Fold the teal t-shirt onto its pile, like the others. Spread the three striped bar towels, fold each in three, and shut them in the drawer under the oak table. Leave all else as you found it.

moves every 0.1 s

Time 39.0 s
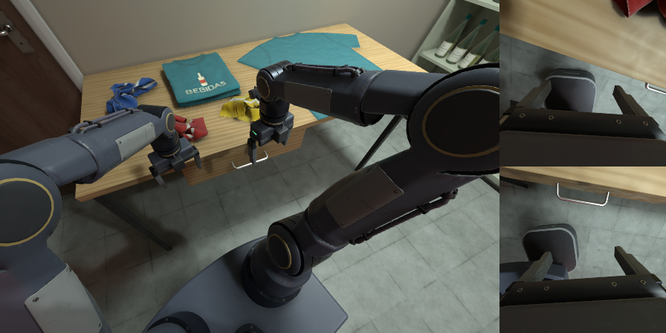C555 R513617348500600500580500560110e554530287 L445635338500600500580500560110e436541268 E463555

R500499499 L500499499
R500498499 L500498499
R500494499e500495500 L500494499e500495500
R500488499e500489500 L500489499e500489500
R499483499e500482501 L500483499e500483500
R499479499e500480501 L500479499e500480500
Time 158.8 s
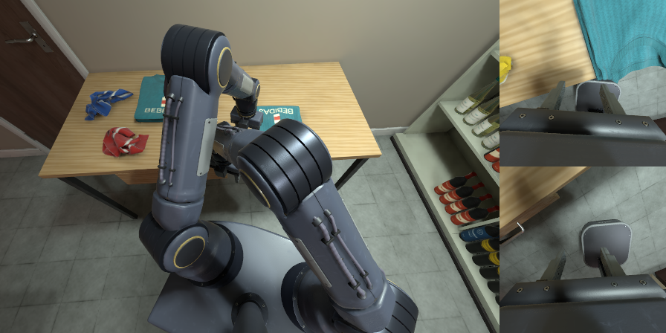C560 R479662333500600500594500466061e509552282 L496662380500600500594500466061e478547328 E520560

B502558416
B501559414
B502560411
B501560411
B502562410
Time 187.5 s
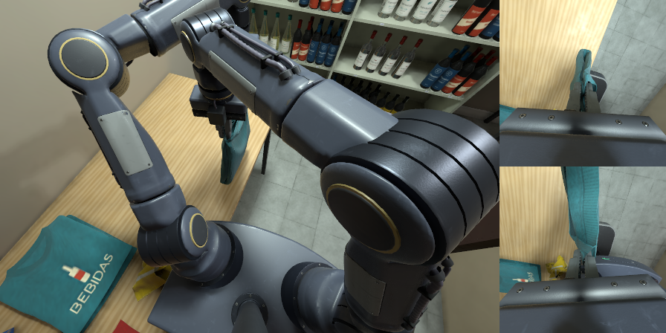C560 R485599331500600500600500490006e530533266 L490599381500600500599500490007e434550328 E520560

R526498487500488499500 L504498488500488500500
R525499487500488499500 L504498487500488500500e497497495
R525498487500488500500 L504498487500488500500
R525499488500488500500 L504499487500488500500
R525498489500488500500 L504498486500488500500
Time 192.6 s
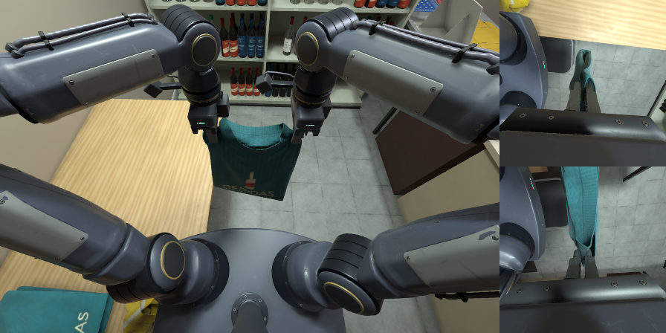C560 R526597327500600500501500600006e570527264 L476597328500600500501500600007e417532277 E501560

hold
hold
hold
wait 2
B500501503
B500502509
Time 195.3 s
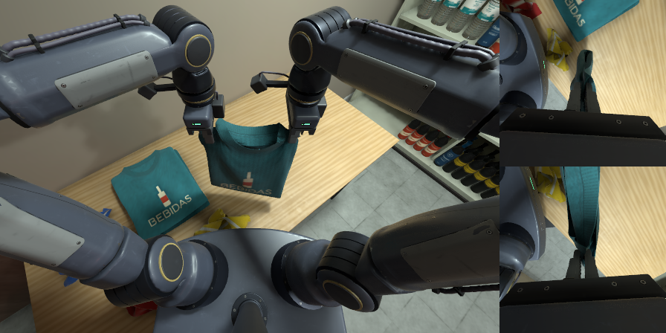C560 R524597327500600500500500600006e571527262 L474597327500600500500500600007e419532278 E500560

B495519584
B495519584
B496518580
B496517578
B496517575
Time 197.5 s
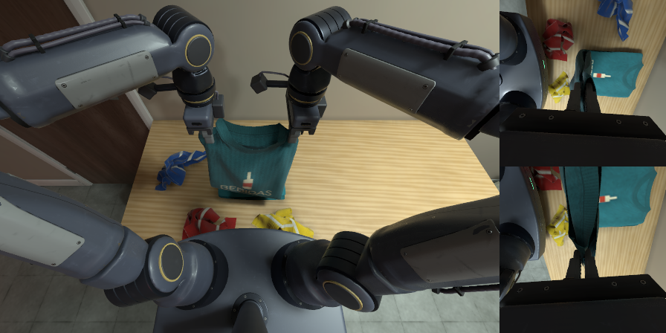C560 R524597327500600500500500600006e569527264 L474597327500600500500500600007e416532276 E500560

R502502503500499500500 L502502500500499500500
R504505507500498500500 L505505500500497500500
R507510510500496500500 L507510501500496500500
R508513512500495500500 L508513502500495500500
R508516513500494500500 L508516502500494500500
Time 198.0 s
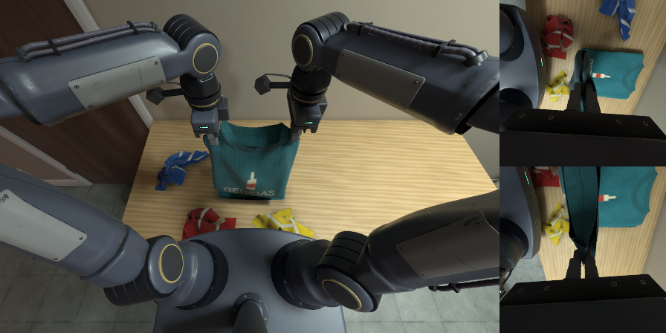C560 R527601332500600500495500600006e568526267 L477601328499600500495500600007e417533280 E500560

R507519512501494500500 L507519502501494499500
R504521509501494500500 L504522502501495499500
R502523505 L502522502500496500500
R501524504500498500500 L501523503
R500523504 L500523504
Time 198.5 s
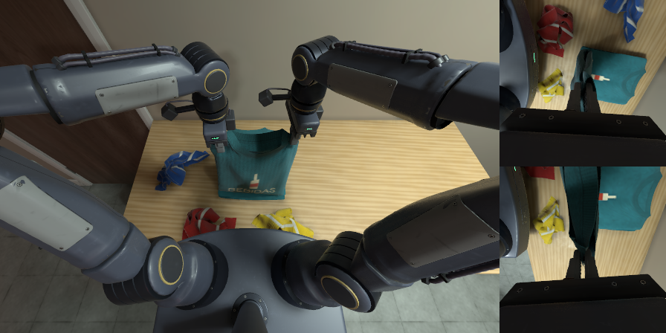C560 R529612336500600500488500599006e564527272 L479612330500600500488500599007e418535286 E500560

R500520508500500500500 L500521509
R500516513500501500500 L499516515501501500500e498510519
R499514517500502500500 L499514521
R499514520 L498514523500502499500
R499514519501501500500 L499514522
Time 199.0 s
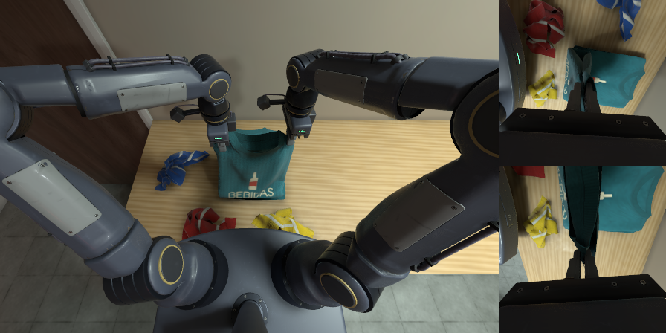C560 R528622344500600499490501599006e559528281 L479622339500600500490500599007e418540295 E500560

R499515518501501500500 L499515521500501500500
R499516516501502500500 L499515519501501500500
R499516516 L499515518501501500500
R499515514500501500500 L499515516501501500500
R499513512500501501500 L499514514500501500500
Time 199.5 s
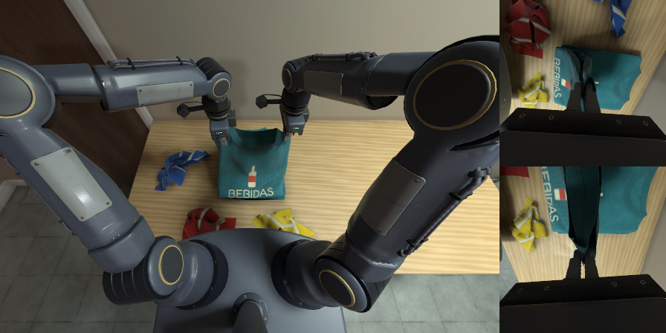C560 R528630353500600500492500600006e554531291 L478630349500600500492500600007e419545304 E500560

R500510509 L499511511500501500500
R500507506 L499507508
R500503503 L500503503
R500501500
hold
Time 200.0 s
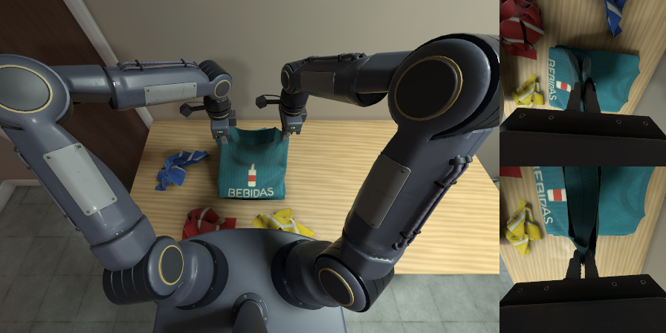C560 R528634356499600500493500600006e552533294 L478634353500600500493500600007e420548307 E500560

L500499499
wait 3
R500499499
hold
hold
R499502501 L500502502
R499505504500501500500 L500505505e499508509
R500509509499501500500 L500509510499501500500
R500511512 L499512512
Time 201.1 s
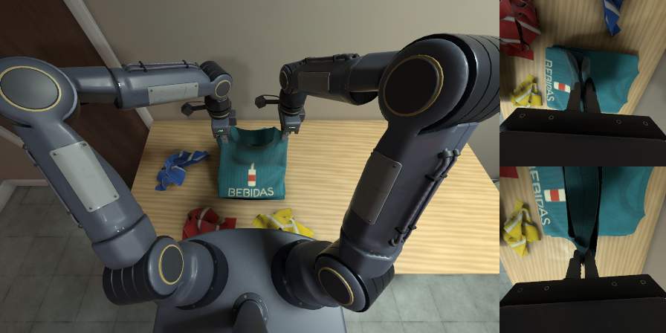C560 R527637359500600499494501600006e551534297 L478637356500600499494501600007e419551310 E500560

R499514514498500500500 L499515515498501500500
R499516514 L499516516
R499517515498501500500e488514521 L500517517498500500500
R500517516e489515520 L500516517499500500500
R499516516499501500500 L499517517499501500500
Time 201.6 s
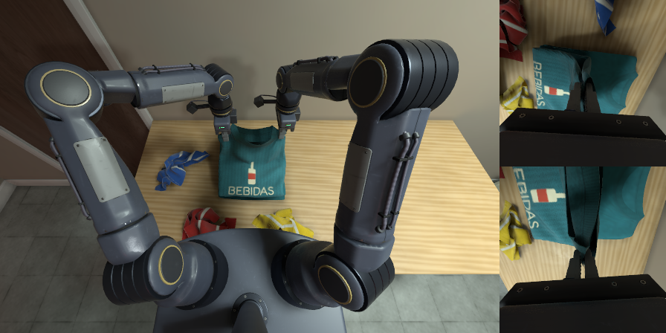C560 R527645367500600496495504600006e546541307 L477645365500600496495504600007e422558318 E500560

R499516515499500500500 L499516516499501500500
R499517516498500500500 L499517516498500500500
R500517516 L499517517
R500517516499500500500 L499517517499500500500
R499517516499500500500 L499517516499500500500
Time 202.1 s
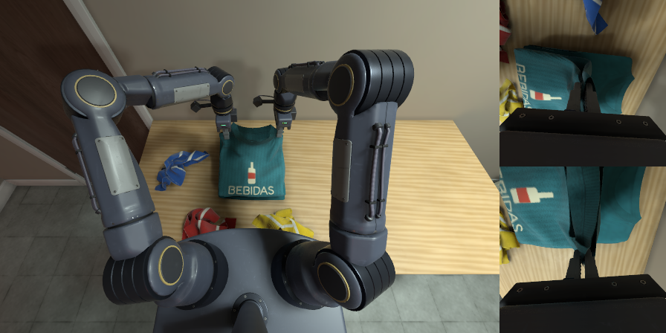C560 R526654376500600493495507600006e544550316 L476654374500600493495507600007e425566325 E500560

R499517516498501500500 L500517516498500500500
R499518516 L500517516498500500500e507524515
R499517515498500500500 L500517516498501500500
R500518515498500500500 L499518516498501500500
R500518515498500500500 L499518516498500500500
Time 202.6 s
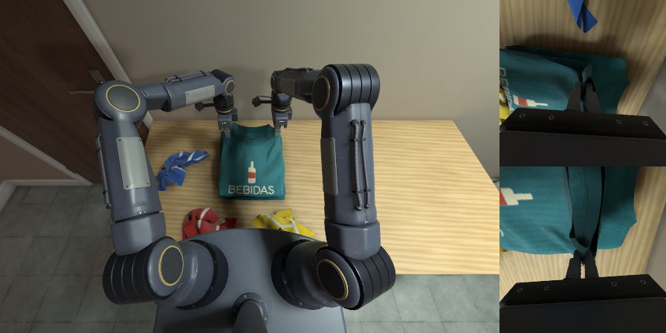C560 R526664384500599489496511599006e542561326 L476664382500599489497511599007e429577332 E500560

R500518514498500500500 L499518515498500500500
R499518514497500500500 L499518514497500500500
R499519513497501500500 L499519514497500500500
R499519513497501500500 L500519515497500500500
R500518513497500500500 L500519513497500500500
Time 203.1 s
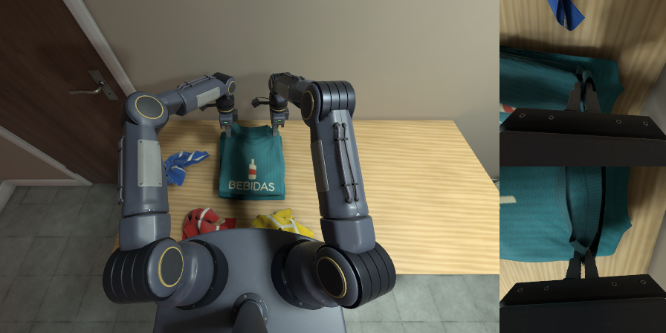C560 R525674392500599483497517599006e540576333 L476674391500599483497517599007e435589337 E500560

R500518512497500500500 L500518511497500500500
R500517510497500500500 L499517509497500500500
R499513507497500500500 L499512507497500500500
R499510504 L500509505
R500505502499500500500 L500505502
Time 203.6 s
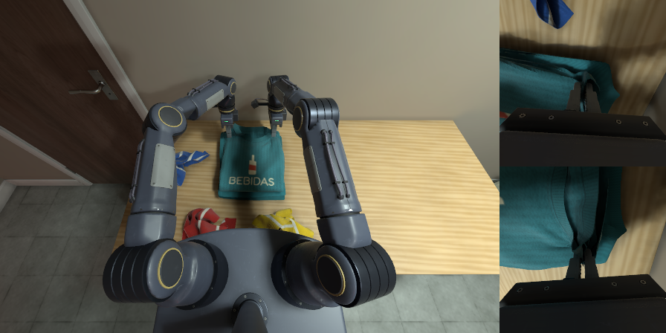C560 R525681396500598478497522598006e539591338 L475681395500598478497522598007e443600339 E500560

hold
hold
hold
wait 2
L501501499500500500500
hold
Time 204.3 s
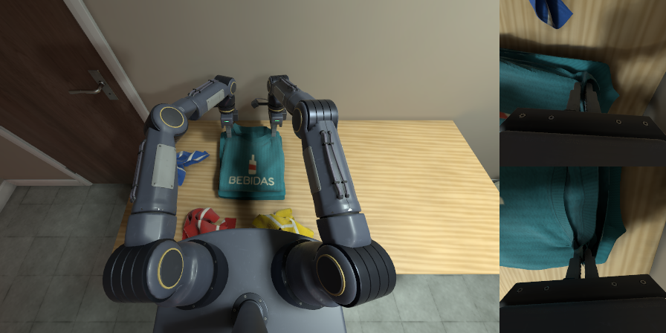C560 R525681396500598478497522598006e539592338 L475681395500598478497522598008e443600340 E500560

hold
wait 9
R500499499501500500510 L500500499501500500500
R500497499501500500513 L500498499501500500512
R500495500502500500500 L500496500502500500500
R500495500503500500524 L500495500503500500522
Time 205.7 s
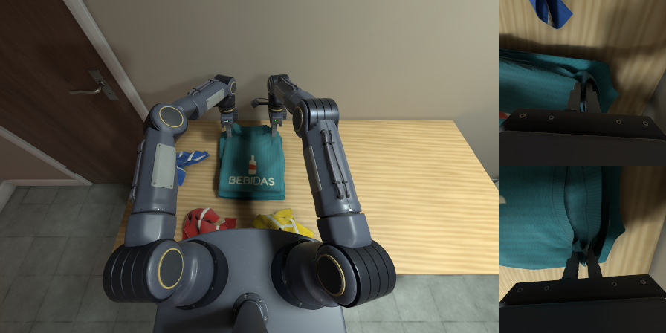C560 R525680396500598479497521598019e539591338 L475680395500598479497521598007e443600339 E500560

R500494501505500500500 L500495502505500500500
R501495503506500500508 L500496503506500500518
R501496504506500500500 L500497504506500500500
R501498505505500500504 L500497504505500500505
R500499504 L500498504504500500500
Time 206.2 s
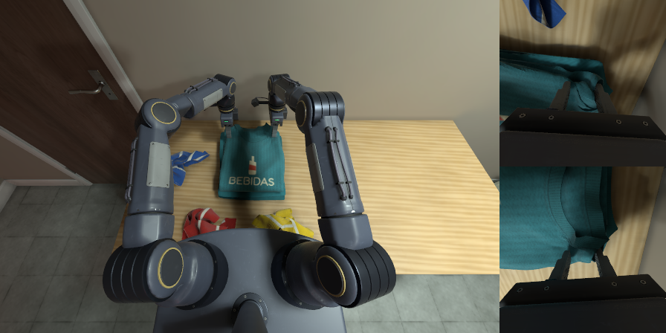C560 R525678399500599488497512599042e539585336 L475678397500599488497512599042e440595338 E500560

R500499503502500500500 L500499503
R500499501502500500500
L501499500501500500500
hold
L500499499
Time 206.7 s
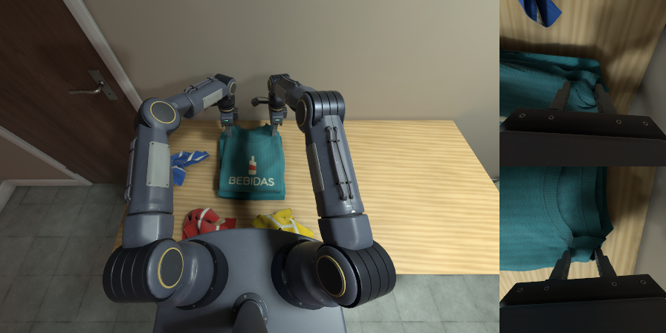C560 R525678400500600490497510599042e539585336 L475678399500600490497510599042e440595338 E500560

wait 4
R500499499 L500499500
R500499504502500500500 L500499505503500500500e501506502
R500498509505501500500 L500498510505501500500
R501494511507501500500 L500494511507501500500
R500488508507501500500 L500488509507501500500
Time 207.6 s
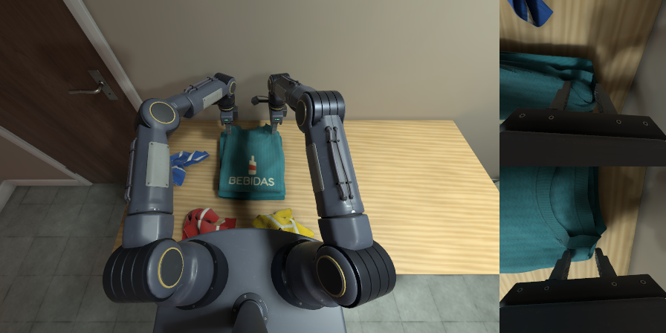C560 R525678403500600496498504600042e539584336 L475678402500600496498504600043e440595338 E500560

R500476502505501500500 L500476504505501500500
R500465496502502500500 L500465499502501500500
R501462492 L500462495500501500500
R502466490 L499466493
R504469487 L497470489
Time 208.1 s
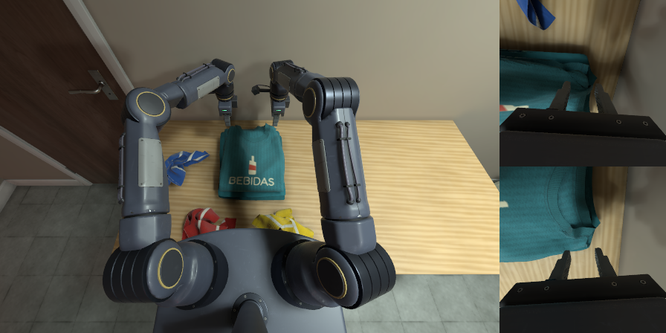C560 R525662402500600500500500600042e540571331 L475662402500600500500500600042e437584336 E500560

R505472483 L495472485e487482492
R507473478 L493473479
R508475475e504471481 L491475475
R511476471 L489476471
R512478468 L488478468
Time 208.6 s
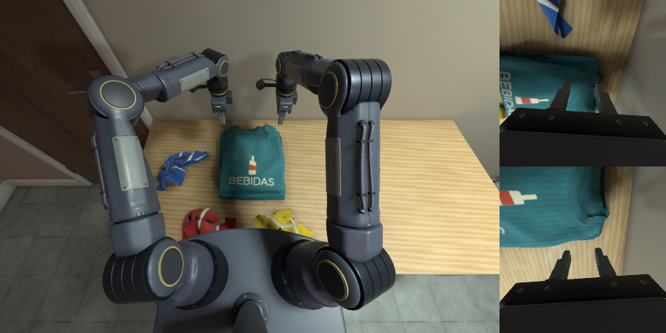C560 R529649391500600500500500600042e544555321 L471649392500600500500500600042e428571329 E500560

R513481467 L487481466
R512485469 L488485467
R510489475 L490489473e483486484
R508493481 L492493480
R504496489 L495496489
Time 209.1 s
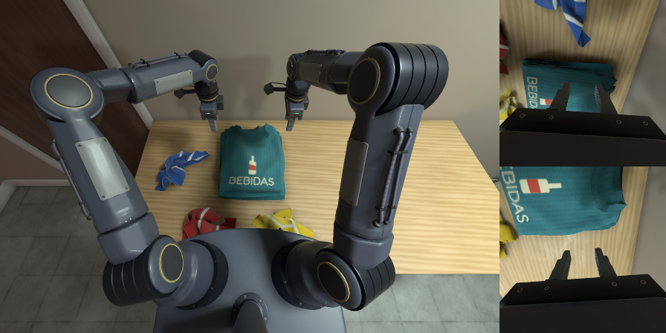C560 R535642378500600500500500600042e549544311 L466642378500600500500500600042e418561319 E500560

hold
hold
hold
B498498500
B492493500
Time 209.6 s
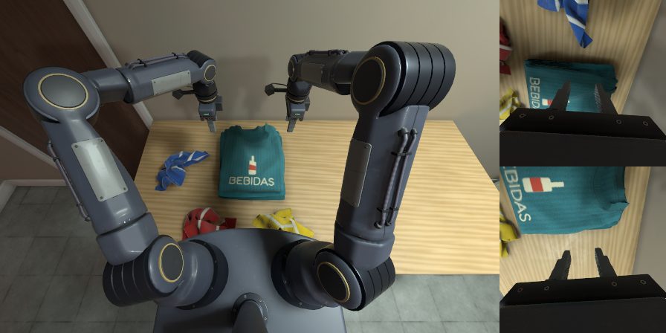C560 R535642377500600500500500600042e550543310 L465642377500600500500500600042e418560318 E500560

B484484500
B475476500
B468468500
B461462500
B456457500
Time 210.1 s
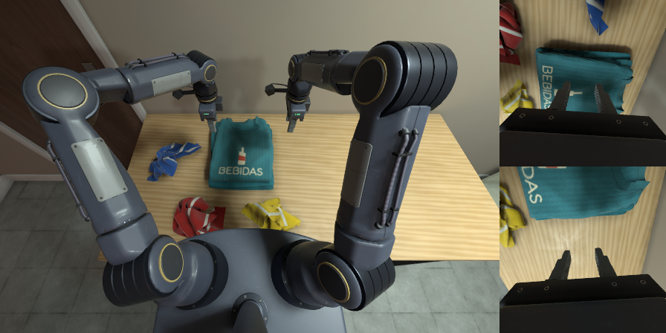C560 R535642376500600500500500600042e550543310 L466642376500600500500500600042e418560318 E500560

B452453500
B451451500
B451451500
R501500500 B452453500
B455457500
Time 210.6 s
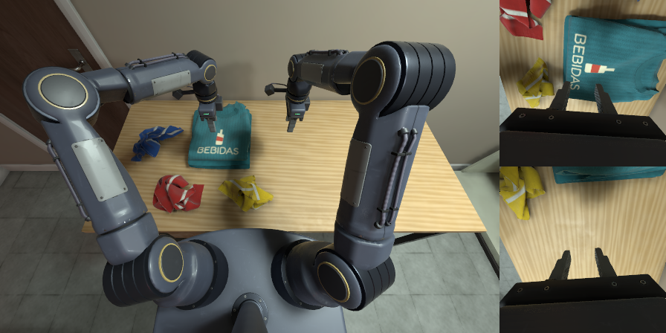C560 R535642377500600500500500600042e549543310 L465642377500600500500500600042e418561319 E500560

B460461500
B466466500
B473474500
B481482499
B490490499
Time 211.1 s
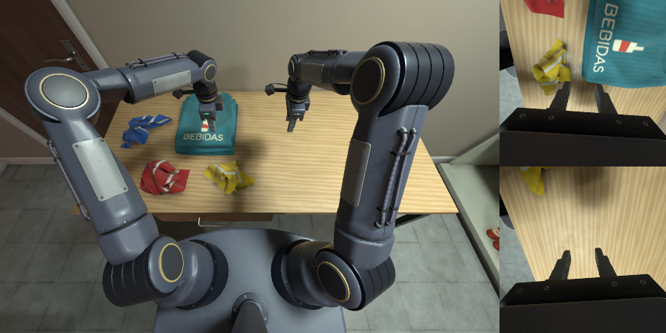C560 R535642377500600500500500600042e549544311 L465642377500600500500500600042e417561319 E500560

hold
hold
hold
hold
hold
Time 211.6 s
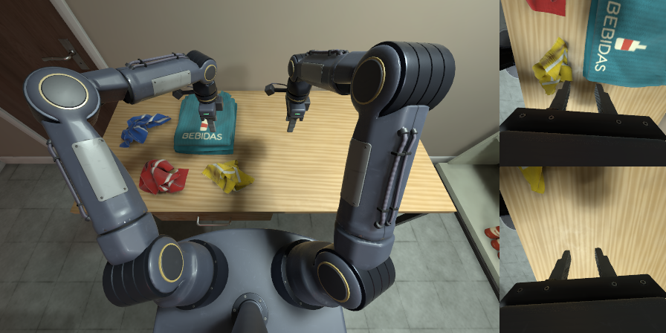C560 R535642377500600500500500600042e549543310 L465642377500600500500500600042e418561318 E500560

hold
hold
R499499498500503500500 L500500497500503500500
R498499496500506500500 L500499495500506500500
R496500493500509500500 L500499492500509500500
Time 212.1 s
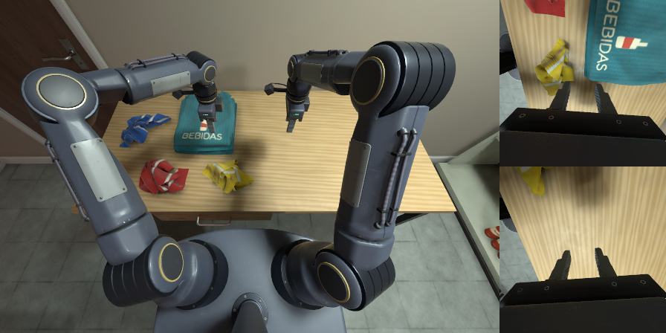C560 R535642376500600500506500600042e549543310 L465642376500600500505500600042e418560318 E500560

R495500492500512500500 L500500491500512500500
R493500491500514500500 L500500489500514500500
R493500490500515500500 L500500489500516500500
R493500490500516500500 L500500488500516500500
R493500490500516500500 L500501488500516500500
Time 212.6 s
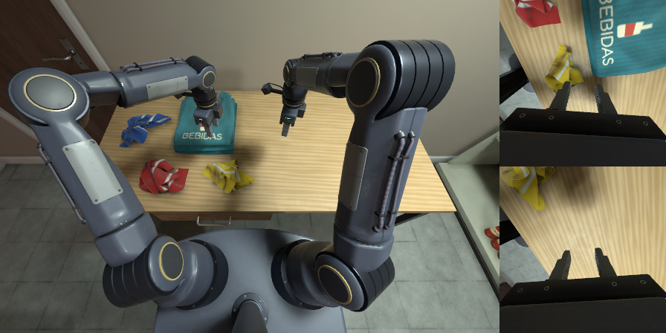C560 R531643372500600500531500595042e546541307 L465643371500600500531500595042e415559316 E500560

R493500490500517500500 L500500488500516500500e493502497
R493500490500517500500 L500500488500517500500e492502497
R493500490500516500500 L500500488500517500500e493501497
R492501490500516500500 L501500488500516500500e494500497
R493501490500516500500 L500501488500516500500
